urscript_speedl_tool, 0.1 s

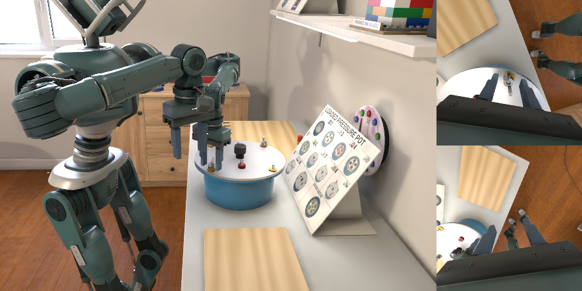R -63 341 777, 0 100 0, -79 0 -62, 58. L -15 481 992, 0 100 1, -80 -1 60, 46. Base. Camera 635, 1 39 92, 100 -1 0

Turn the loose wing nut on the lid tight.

speedl(in_tool([0.000, 0.000, 0.000, 0.00, 0.00, 0.00]), a=5) # right
rq_move(121) # right
speedl(in_tool([-0.001, 0.032, -0.051, 0.00, 0.00, 0.00]), a=5) # left
rq_move(149) # left
set_base([0.000, 0.000, 0.00])
